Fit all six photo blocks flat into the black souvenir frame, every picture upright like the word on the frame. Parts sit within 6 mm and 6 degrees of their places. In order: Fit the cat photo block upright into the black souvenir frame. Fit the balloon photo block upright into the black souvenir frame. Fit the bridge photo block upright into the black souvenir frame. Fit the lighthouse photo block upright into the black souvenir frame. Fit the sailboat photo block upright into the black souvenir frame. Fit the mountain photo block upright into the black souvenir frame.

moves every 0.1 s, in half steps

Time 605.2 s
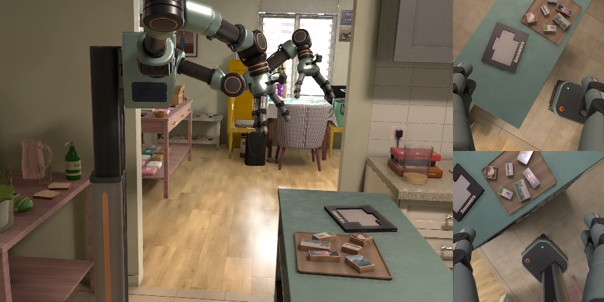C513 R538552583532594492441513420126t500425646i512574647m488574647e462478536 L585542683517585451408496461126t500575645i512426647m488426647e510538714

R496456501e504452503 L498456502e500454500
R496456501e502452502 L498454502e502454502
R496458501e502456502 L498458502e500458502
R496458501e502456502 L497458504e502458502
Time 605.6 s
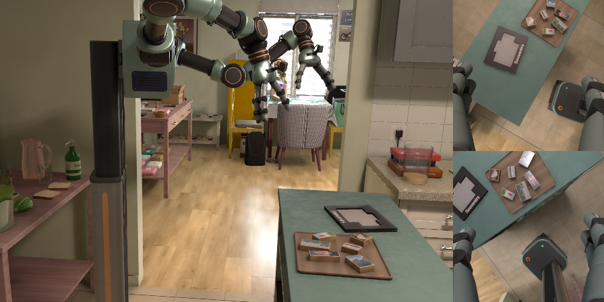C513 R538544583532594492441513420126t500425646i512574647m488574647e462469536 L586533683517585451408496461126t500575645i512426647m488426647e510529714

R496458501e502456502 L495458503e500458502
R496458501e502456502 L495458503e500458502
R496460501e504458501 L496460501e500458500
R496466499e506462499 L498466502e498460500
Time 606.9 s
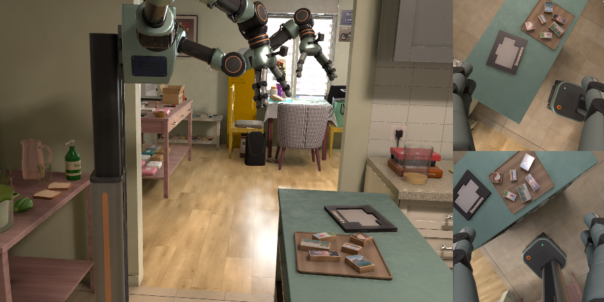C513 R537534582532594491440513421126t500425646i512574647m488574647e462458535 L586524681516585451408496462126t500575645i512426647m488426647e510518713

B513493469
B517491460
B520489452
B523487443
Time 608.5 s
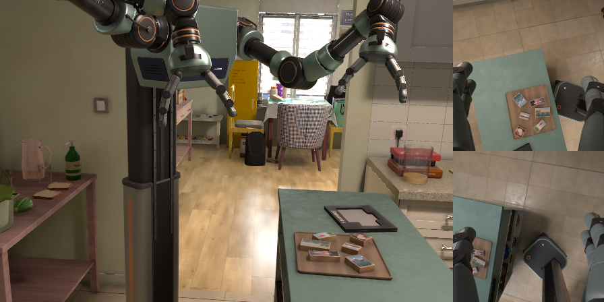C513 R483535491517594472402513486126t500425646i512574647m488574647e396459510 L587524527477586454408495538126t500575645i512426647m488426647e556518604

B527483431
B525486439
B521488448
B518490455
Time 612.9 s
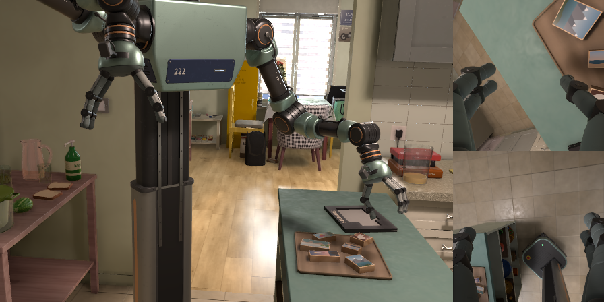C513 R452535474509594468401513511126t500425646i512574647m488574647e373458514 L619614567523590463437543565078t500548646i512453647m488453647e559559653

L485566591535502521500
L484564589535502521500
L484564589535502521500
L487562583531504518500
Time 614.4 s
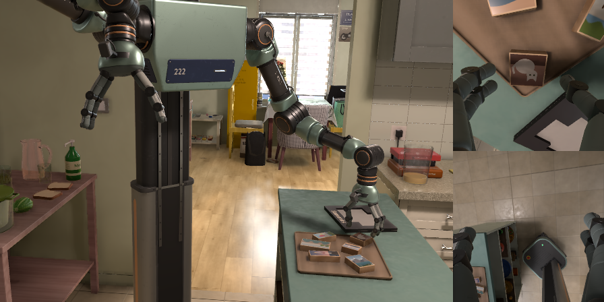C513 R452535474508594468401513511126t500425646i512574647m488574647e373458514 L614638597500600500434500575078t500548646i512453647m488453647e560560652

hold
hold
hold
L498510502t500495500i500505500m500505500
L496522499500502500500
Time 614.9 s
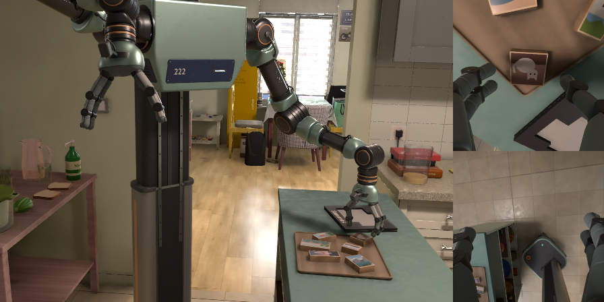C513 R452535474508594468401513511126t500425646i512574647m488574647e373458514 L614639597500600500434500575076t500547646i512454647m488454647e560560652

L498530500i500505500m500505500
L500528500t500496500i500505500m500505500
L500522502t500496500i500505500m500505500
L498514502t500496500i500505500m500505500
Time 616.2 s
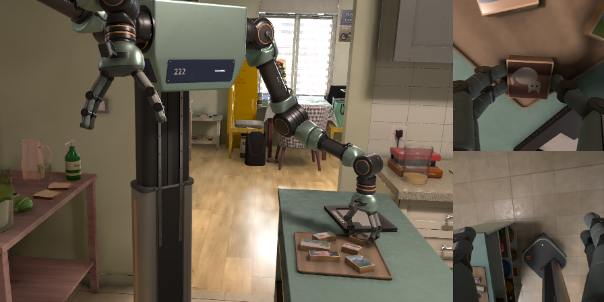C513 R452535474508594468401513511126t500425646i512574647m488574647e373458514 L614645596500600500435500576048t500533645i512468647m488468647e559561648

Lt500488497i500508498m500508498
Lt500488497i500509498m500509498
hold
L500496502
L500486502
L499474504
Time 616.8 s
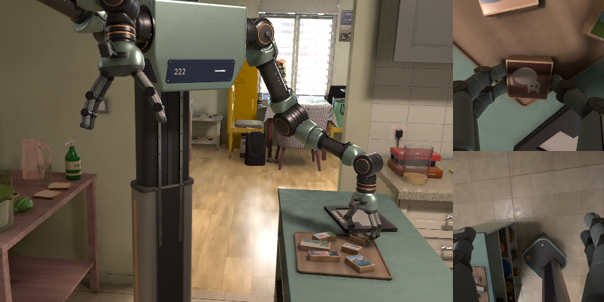C513 R452535474508594468401513511126t500425646i512574647m488574647e373458514 L614644596500600500435500576047t500533645i512468646m488468646e559561649

L501462514499502492500
L503454527499506484500
L505462540499510473500
L508476546498510465500
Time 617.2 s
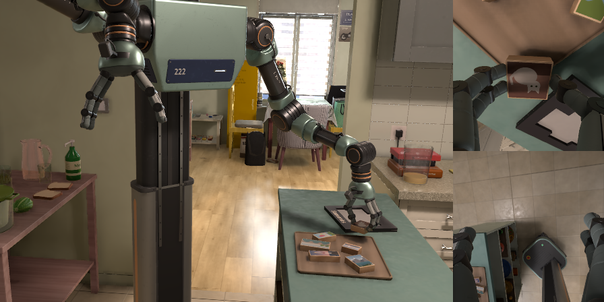C513 R452535474508594468401513511126t500425646i512574647m488574647e373458514 L615636602514599499439509579047t500533645i512468646m488468646e558558659

L507486548499510463500
L507488548499512463500
L507488548501512462500
L507488550503512462500
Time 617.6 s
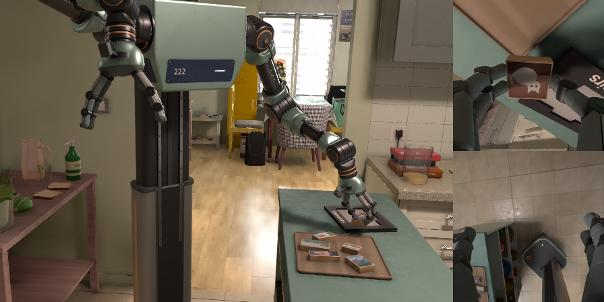C513 R452535474509594468401513511126t500425646i512574647m488574647e373458514 L618634612540592497450524583047t500533645i512468646m488468646e552554673

L507486550503512462500
L507488548503510462500
L507490550503510462500
L507490552505510462500
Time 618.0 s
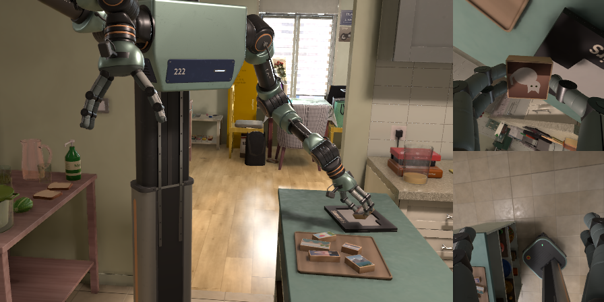C513 R452535474509594468401513511126t500425646i512574647m488574647e373458514 L620631621562578495464534587047t500533645i512468646m488468646e546550683

L511490561512510468500
L515492572520510477500
L519498575521510498500
L518506568517510517500
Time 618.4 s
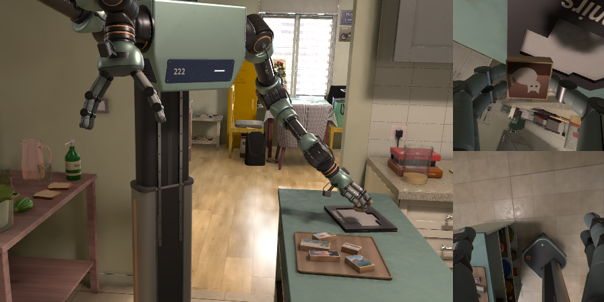C513 R451535474509594468401513511126t500425646i512574647m488574647e373457514 L623630635569572499474526593047t500533645i512468646m488468646e546544689

L519510560515510531500
L517512554512510537500
L513512549507510538500
L513510549505510540500
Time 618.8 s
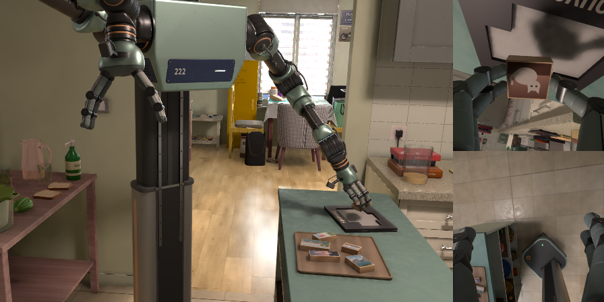C513 R452534474508594468401513511126t500425646i512574647m488574647e373458514 L626634646549587500477513596047t500533645i512468646m488468646e561531693

L513510549505510538500
L513510549505512538500
L514512547503510537500
L515510550501510539500
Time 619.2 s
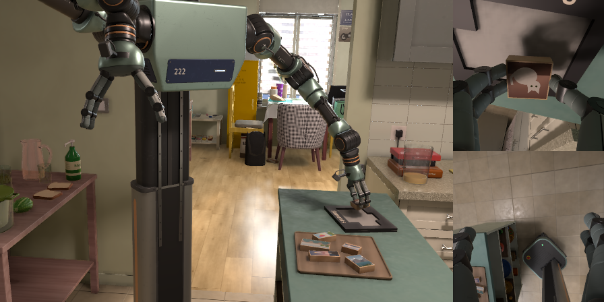C513 R452534474509594468401513511126t500425646i512574647m488574647e373458514 L629637656524597501482504598047t500533645i512468646m488468646e570524691

L516512548501512539500
L512514545499512536500
L506516532499510526500
L503516519499506516500
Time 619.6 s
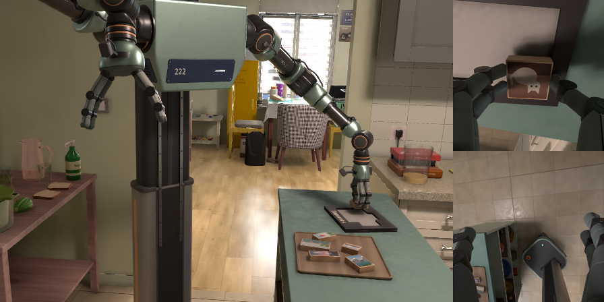C513 R452534474508594468401513511126t500425646i512574647m488574647e373458514 L631640664503600499488501599047t500533645i512468646m488468646e572530685

L499510508501504508500
hold
hold
L498498502
hold
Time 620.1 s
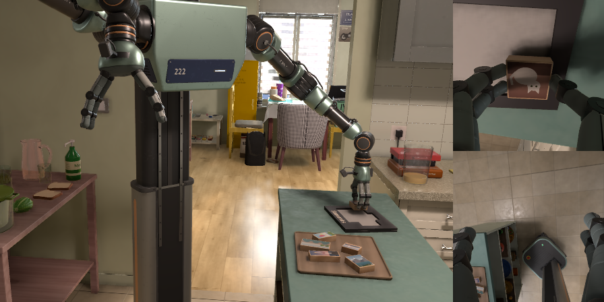C513 R452534474508594468401513511126t500425646i512574647m488574647e373457514 L631641664500600499489500599047t500533645i512468646m488468646e571533683

hold
hold
L496498501
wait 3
L500500500
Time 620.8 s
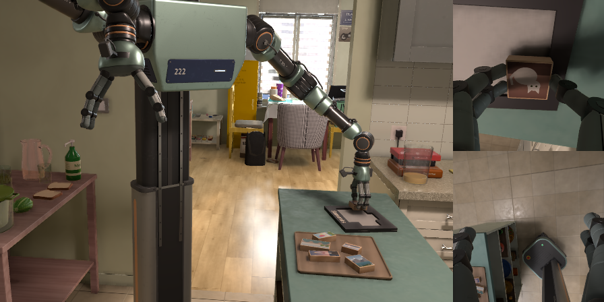C513 R452534474508594468401513511126t500425646i512574647m488574647e373457514 L630641664500600500489500599047t500533645i512468646m488468646e571533683

L500504500498500498500
L498508502
L498508502
L498508502
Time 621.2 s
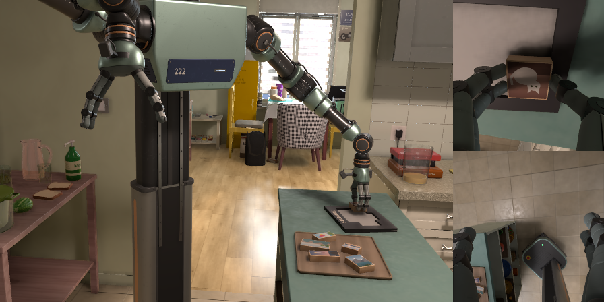C513 R452534474508594468401513511126t500425646i512574647m488574647e373457514 L631643664501600499489501599047t500533645i512468646m488468646e571534682

L498508502
L498510502
L502508502
L501508504
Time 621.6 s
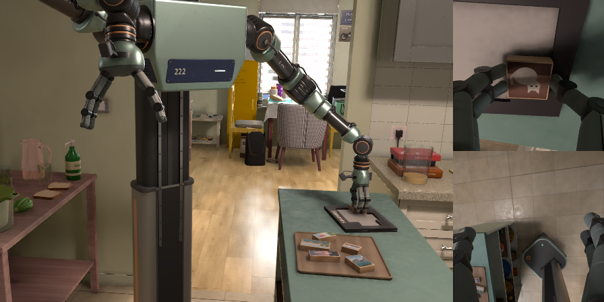C513 R452534474508594468401513511126t500425646i512574647m488574647e373457514 L631645665501600499489501599047t500533645i512468646m488468646e570536681

hold
L498498502
hold
hold
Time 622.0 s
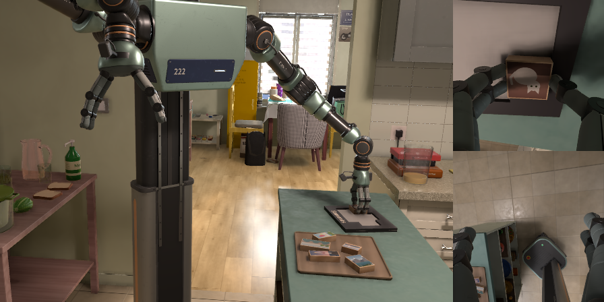C513 R452535474508594468401513511126t500425646i512574647m488574647e373457514 L631645665501600499489501599047t500532645i512468646m488468646e570537680

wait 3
Lt500490498i500510498m500510498
Lt500495499i500505499m500505499
Lt500501500i500499500m500499500
Lt500501500i500498500m500498500
Lt500502500i500497500m500497500
Lt500503500i500496500m500496500
Lt500505500i500496500m500496500
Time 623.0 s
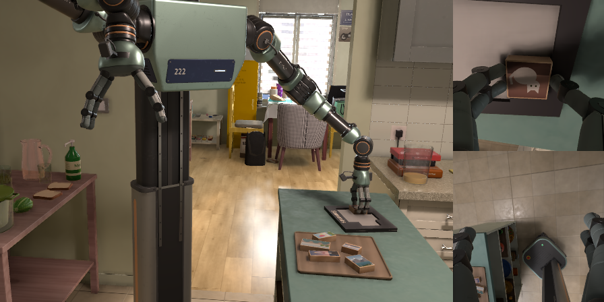C513 R452535474508594468401513511126t500425646i512574647m488574647e373457514 L631645665501600499489501599053t500535645i512465647m488465647e570537680

Lt500505500
Li500498500m500498500
hold
hold
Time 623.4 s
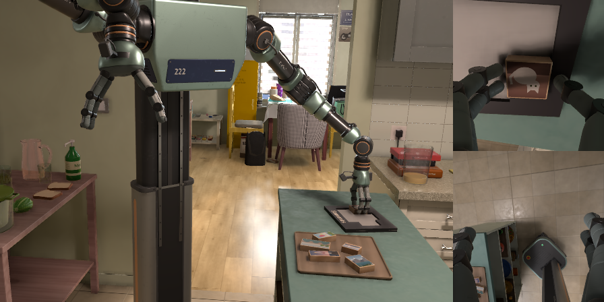C513 R452534474508594468401513511126t500425646i512574647m488574647e373457514 L631645665501600499489501599061t500540645i512462647m488462647e570537680

L498492502
L498480502
L498468502
L498462500
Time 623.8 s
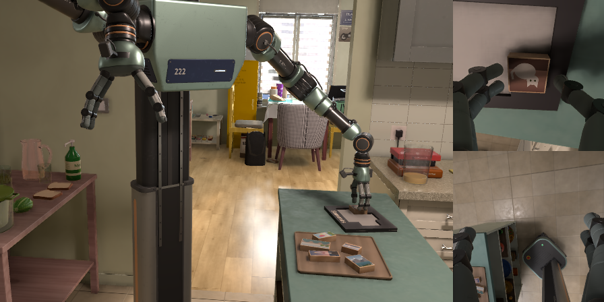C513 R452534474508594468401513511126t500425646i512574647m488574647e373457514 L631641665501600499489501599061t500540645i512462646m488462646e571533683

L498470500
hold
hold
L498498502
hold
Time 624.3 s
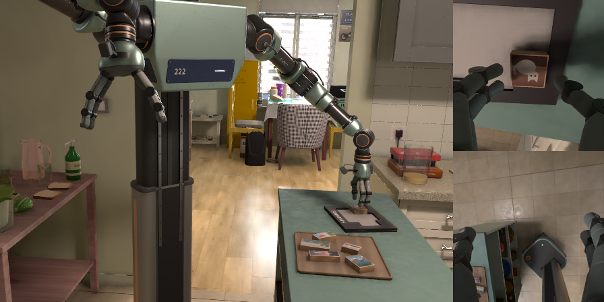C513 R452535474508594468401513511126t500425646i512574647m488574647e373457514 L631638665501600499489501599061t500540645i512462646m488462646e572529685

Li500499500m500499500
L494496497501504494500t500508500i500491500m500491500
L486492487502508488500
L478486476502514480500
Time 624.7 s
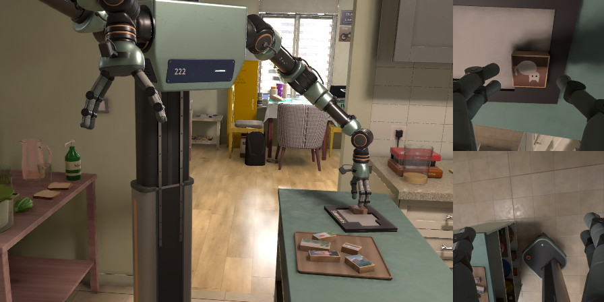C513 R452534474508594468401513511126t500425646i512574647m488574647e373457514 L630638664505600500492501600072t500545645i512456647m488456647e572527687

L472484466503518474500
L464484461504522468500
L465484459504522468500
L465482459506522469500
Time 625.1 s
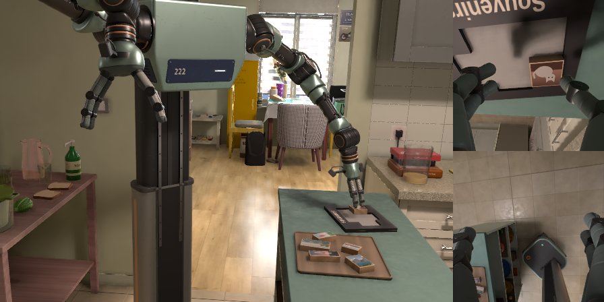C513 R452534474508594468401513511126t500425646i512574647m488574647e373457514 L624635656525597501506498600077t500547645i512453647m488453647e572518692

L467482459508522469500
L467484459508520469500
L469484460508520469500
L469482460510520467500
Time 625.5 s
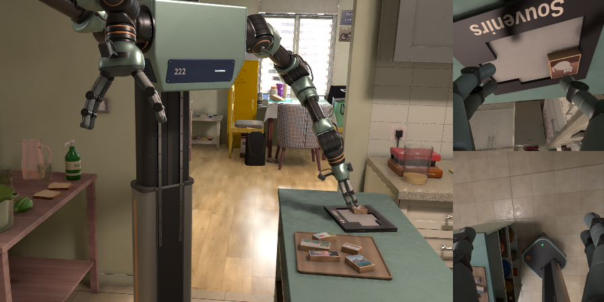C513 R452535474508594468401513511126t500425646i512574647m488574647e373457514 L618632647545589500519490598077t500547645i512453647m488453647e565522695

L468482462512520466500
L468484462514518468500
L467484459514518468500
L466486453513520472500
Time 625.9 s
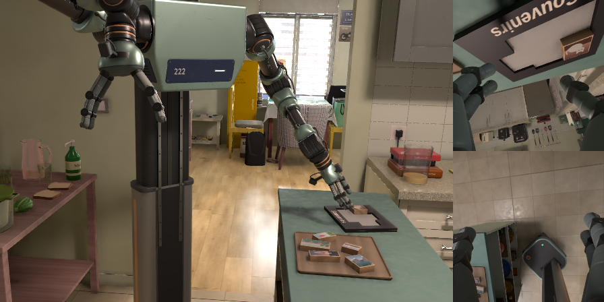C513 R452534474508594468401513511126t500425646i512574647m488574647e373457514 L612628639564577501528476593077t500547645i512453646m488453647e548535696

L457490443514526480500
L456496439513530494500
L457502443515528509500
L465508449514524521500
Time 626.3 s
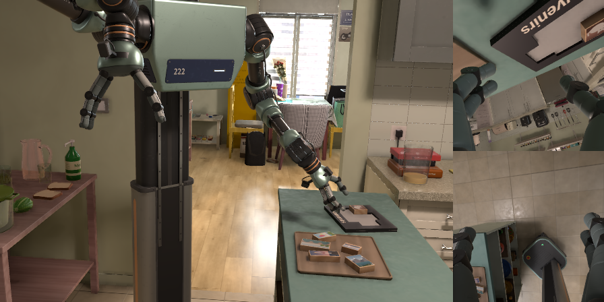C513 R451535474509594468401513511126t500425646i512574647m488574647e373457514 L604627627568574496543465583077t500547645i512453646m488453647e533545691

L471512456515520527500
L475512459515520531500
L475512461515520531500
L475512461515520531500
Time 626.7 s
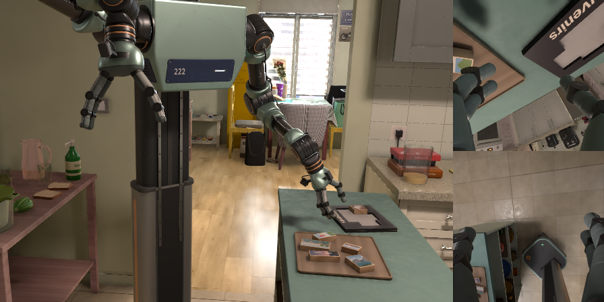C513 R452535474508594468401513511126t500425646i512574647m488574647e373457514 L598630618551586496561467572077t500547645i512453646m488453647e535550686

L473514460512520533500
L473514460510520532500
L473512460510522532500
L475512461510522532500
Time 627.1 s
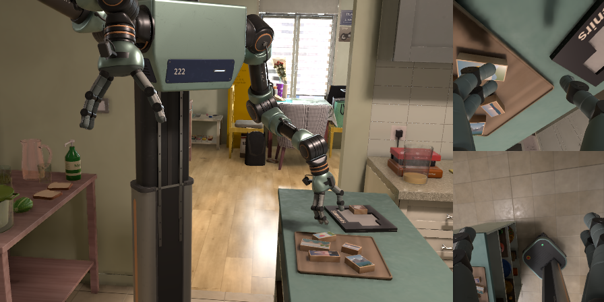C513 R452535474509594468401513511126t500425646i512574647m488574647e373457514 L592633610530595498577477560077t500547645i512453646m488453647e537556678

L475514461508522532500
L474516463506522532500
L475514461504522531500
L479514468504518525500
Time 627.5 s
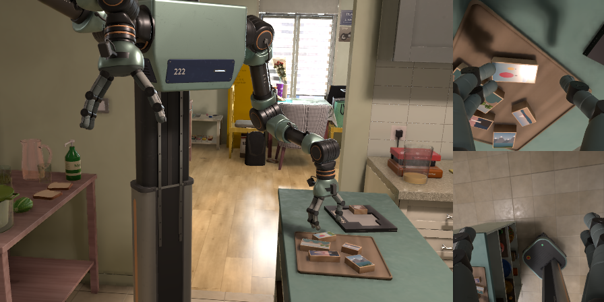C513 R452535474509594468401513511126t500425646i512574647m488574647e373457514 L586636602508600500589493546077t500548645i512453646m488453647e540561667

L486518479501512516500
L491516492500506510500
L496506499
hold
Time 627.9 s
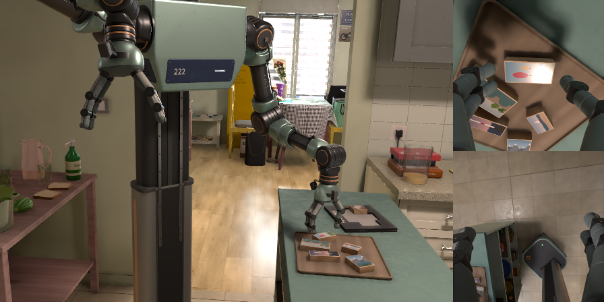C513 R452535474508594468401513511126t500425646i512574647m488574647e373458514 L584639598499600500591500540077t500548645i512453646m488453647e540563662

hold
hold
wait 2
L502500502
hold
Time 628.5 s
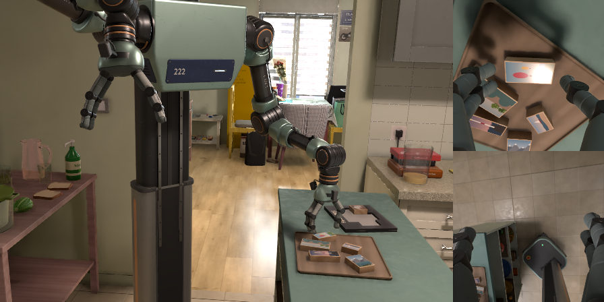C513 R452535474509594468401513511126t500425646i512574647m488574647e373458514 L584639598500600500591500541077t500548645i512453646m488453647e540563662

hold
hold
L502506502500498498500
L504512503
L502522502
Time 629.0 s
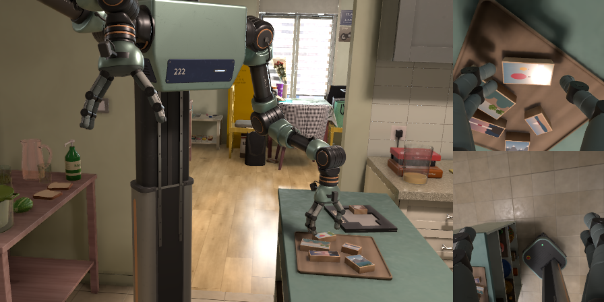C513 R452535474509594468401513511126t500425646i512574647m488574647e373458514 L585641599500600500591499541077t500548645i512453646m488453647e540564662

L502526502
L500522502
L500514502
L500506502
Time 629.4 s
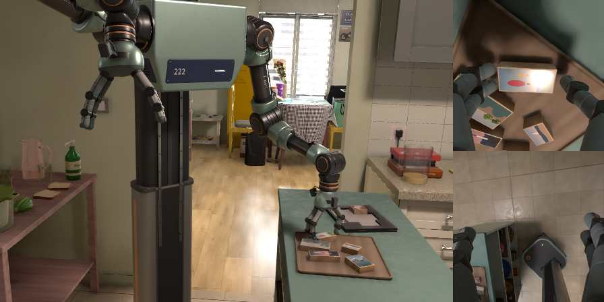C513 R452535474509594468401513511126t500425646i512574647m488574647e373458514 L585645599500600501591499541077t500548645i512453646m488453647e539564660

hold
hold
Lt500494500i500505500m500505500
hold
L500500502i500505500m500505500
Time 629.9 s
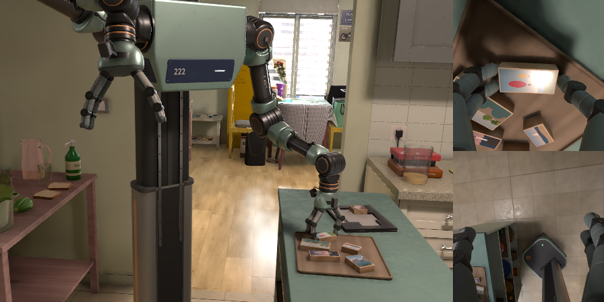C513 R452535474509594468401513511126t500425646i512574647m488574647e373458514 L585645599500600500591499541069t500543645i512457646m488457646e539565660

Lt500495500i500505500m500505500
Lt500500501i500505500m500505500
Lt500496500i500503500m500503500
Lt500491500i500505500m500505500
Lt500487498i500507499m500507499
hold
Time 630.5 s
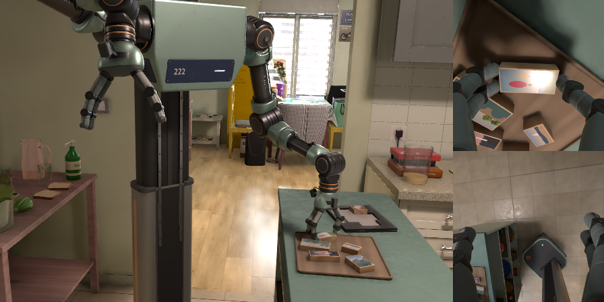C513 R452535474509594468401513511126t500425646i512574647m488574647e373458514 L585645599500600501591499541065t500541645i512458646m488458646e539565660

Lt500487498i500509499m500509499
Li500510499m500510499
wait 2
L500486502
L500474502498498500500
L505460507499492496500
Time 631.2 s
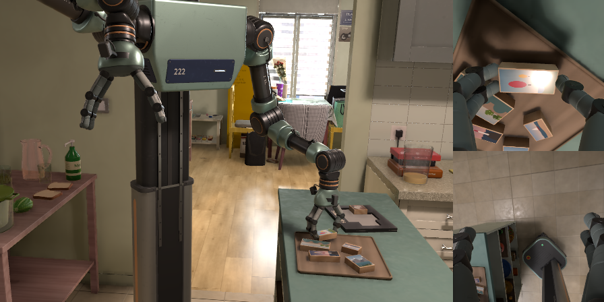C513 R452535474508594468401513511126t500425646i512574647m488574647e373458514 L585642599501600500591499542065t500541645i512458646m488458646e540564661

L510456514498482489500
L513466521497474485500
L516478523493470480500
L518488526493468480500
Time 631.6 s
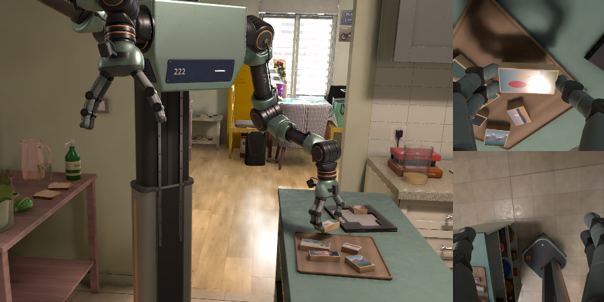C513 R452535474509594468401513511126t500425646i512574647m488574647e373458514 L588636602512599498581491558065t500541645i512458646m488458646e540561668

L518490526492466478500
L518490524489466480500
L518490524489466480500
L518490524487468479500
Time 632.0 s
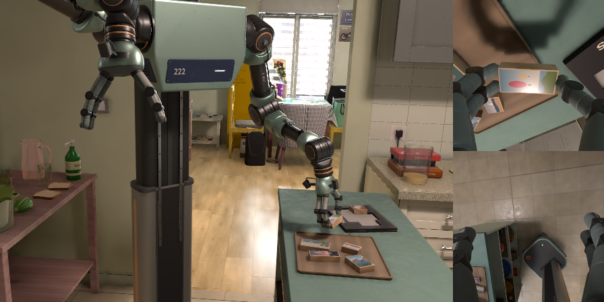C513 R452535474509594468401513511126t500425646i512574647m488574647e373457514 L592634607527596496563485576065t500541645i512458646m488458646e539558675

L518490526487468479500
L518490526486470479500
L518490526486470479500
L518492526483468481500
